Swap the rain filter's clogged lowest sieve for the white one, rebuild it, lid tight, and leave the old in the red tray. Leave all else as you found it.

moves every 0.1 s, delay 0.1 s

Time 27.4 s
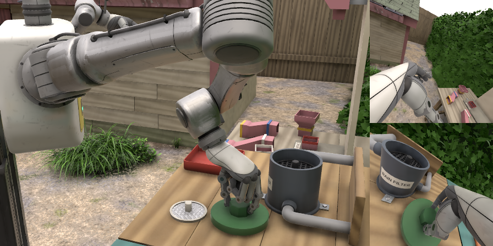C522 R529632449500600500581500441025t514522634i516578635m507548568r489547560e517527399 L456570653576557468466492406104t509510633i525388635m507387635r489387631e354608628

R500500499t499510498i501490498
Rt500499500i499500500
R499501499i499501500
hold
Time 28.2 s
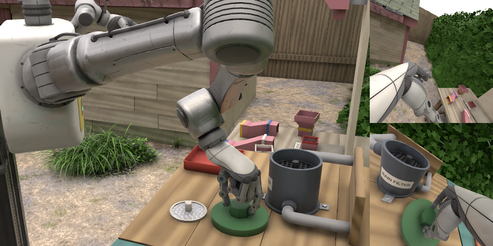C522 R529629449500600500579500439034t513516634i516585636m507548570r489546562e516526399 L457570653576557468466492406104t509510633i525388635m507387635r489387631e354608628

R501466500500510501500t499498500i500503500m500498508r500497507e489479497
R502460501499515502500i501500500m500500507r500498507
R506461504498518503500t500501500i500499500m500500505
R511466506498518503500i500499500r500500503
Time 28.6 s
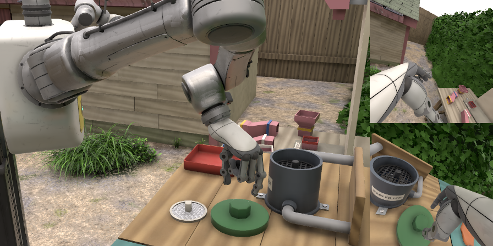C522 R530615449498600499567501426035t513515634i516586635m507547578r489543570e512518398 L456570653576557468466492406104t509510633i525388635m507387635r489387631e354608628

R516472508499518503500
R520477510499518502500m500500501
R525483514499518502500
R530488517498517502500
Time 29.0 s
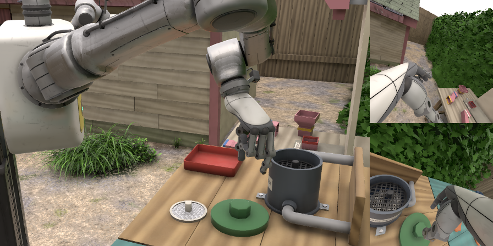C522 R538605454494600498545501411034t513516634i516585635m507547580r489543571e514515404 L457570653576557468466492406104t509510633i525388635m507387635r489387631e354608628

R534494519498517502500e516503533
R537498520499517502500e517507535
R538499521499518501500e517510536
R537499520499517501500e516513536
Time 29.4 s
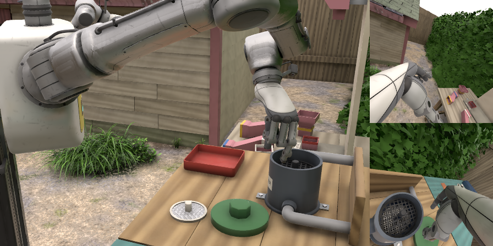C522 R554604462489599498521500402034t513516634i516585635m507547580r489543571e522518418 L457570653576557468466492406104t509510633i525388635m507387635r489387631e354608628

R529500515499513501500e512512529
R520500510500509500500e508509521
R510500504
hold
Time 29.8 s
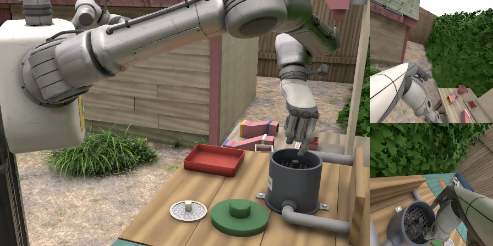C522 R563604467488599499507500400034t513516634i516585635m507547580r489543571e526521427 L457570653576557468466492406104t509510633i525388635m507387635r489387631e354608628

hold
R499499499
R500501499i500498500
R500508499t500504500i500495500
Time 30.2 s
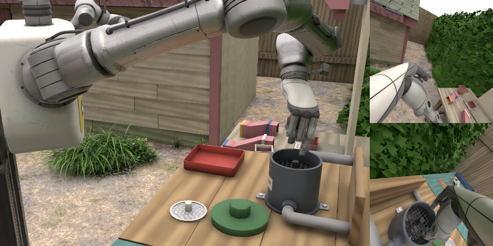C522 R563605467488599499507500400034t513516634i516584636m507547580r489543571e526521427 L456570653576557468466492406104t509510633i525388635m507387635r489387631e354608628

R500515499i500495500
R500519499i500495500
R500519499t500503500i500495500
R500517499i500494500
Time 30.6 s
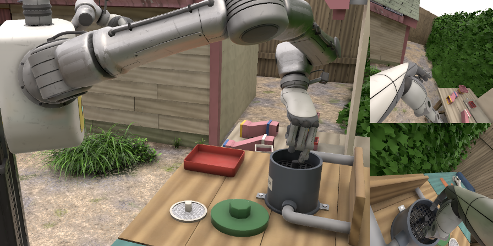C522 R564611467488599499507500400027t514520634i516579636m507547580r489543571e527525428 L457570653576557468466492406104t509510633i525388635m507387635r489387631e354608628

R499513499t500503500i500494500
R499507498t501504500i500494500
Ri500494500
Rt500504500i500494500
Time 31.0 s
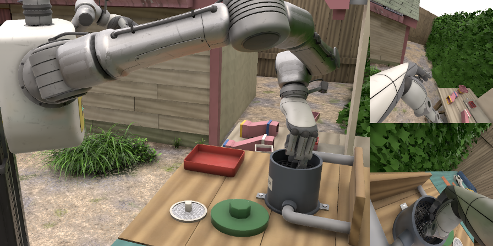C522 R564615467488599499507500400018t514524634i516570636m507547580r489543571e528527428 L457570653576557468466492406104t509510633i525388635m507387635r489387631e354608628

Rt500504501i500494500
Ri501494500
Rt501505500i501494500
Rt501507500i501494500
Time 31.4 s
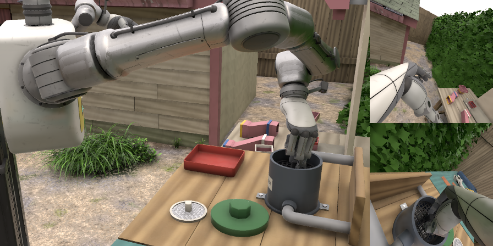C522 R564615467488599499507500400011t515528635i517564636m507547580r489543571e528527428 L457570653576557468466492406104t509510633i525388635m507387635r489387631e354608628

Rt501506500i500494500
Rt501506500i500499499
hold
Rt501507498i502489497m500500499r500500499
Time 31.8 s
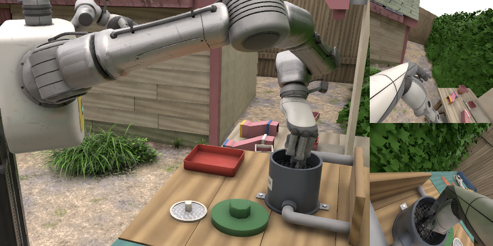C522 R564615467488599499507500400005t516534635i517563636m507547580r489543571e528527428 L457570653576557468466492406104t509510633i525388635m507387635r489387631e354608628

Rt501512496i503482495m500500497r500500497
R499494499t502517494i504478492m500500496
R499485499t501517494m500500496r500500497
R499473500t502517494m500500497r500500497
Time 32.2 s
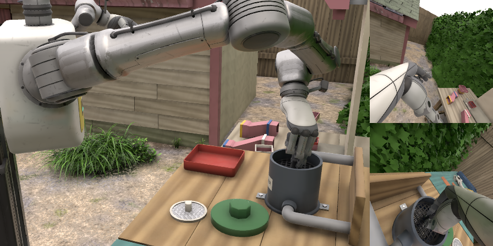C522 R564613467488599499507500400002t516535634i522560636m507547576r489543568e528526428 L457570653576557468466492406104t509510633i525388635m507387635r489387631e354608628

R499462500t501517495m500500497r500500497
R496462501t502517495m500500497r500500497
R489472503
R476484507m500500497r500501497e493482504
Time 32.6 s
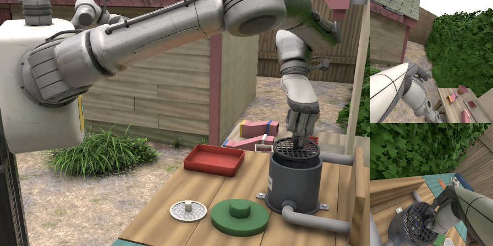C522 R561598469489599499507500400002t516535634i523559636m507547572r489543564e525519426 L456570653576557468466492406104t509510633i525388635m507387635r489387631e354608628

R461494512e493480509
R450501517m500500497r500501498e495486510
R446507518e499495511
R449518517t504518494m500501498r500501499e504503514
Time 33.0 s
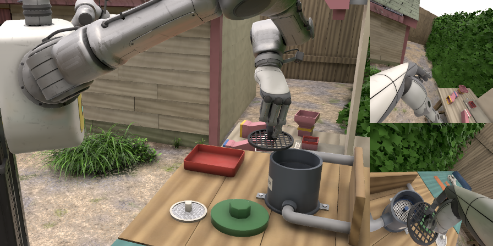C522 R541600477489599499507500400002t516535634i523559636m507547569r489545561e522513429 L456570653576557468466492406104t509510633i525388635m507387635r489387631e354609628

R456530514t505518494e508512518
R467542510t505518494m500501499r500502499e512522519
R477551507t505517494e514529520
R485554504t506517495i498481492e513531521
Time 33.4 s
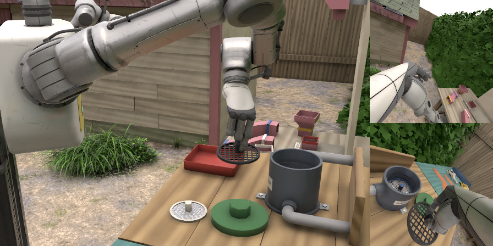C522 R529618481489599498507499400003t516535634i522559636m507548568r489547560e527520437 L457570653576557468466492406104t509510633i525388635m507387635r489387631e354608628

R489553502t506517495e513538515
R493544501t506518494i500481492e511537508
R496531499t507518494i503482493e507526506
R499517499t507518494
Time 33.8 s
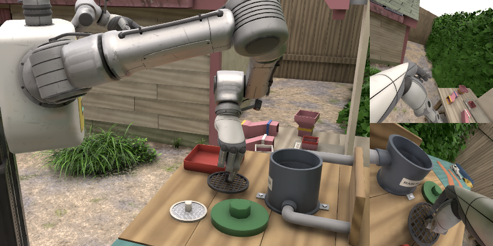C522 R526634482488599499507499400003t516535634i517560636m507548568r489547560e531534442 L457570653576557468466492406104t509510633i525388635m507387635r489387631e354608628

R499506499t507518494
Rt507518494
Rt507518494
R500499499t506518494
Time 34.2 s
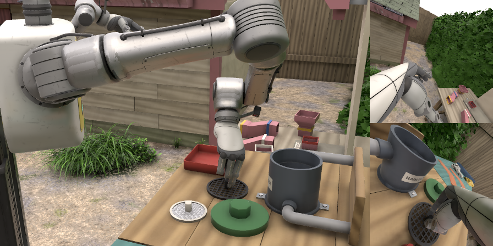C522 R526636482488599499507500400003t516535634i517560636m507548568r489547560e532535442 L457570653576557468466492406104t509510633i525388635m507387635r489387631e354608628

Rt506518494
Rt505513496i502486495
R499500499t502505499i501495499
Rt500499500i500501500
R500501499
hold
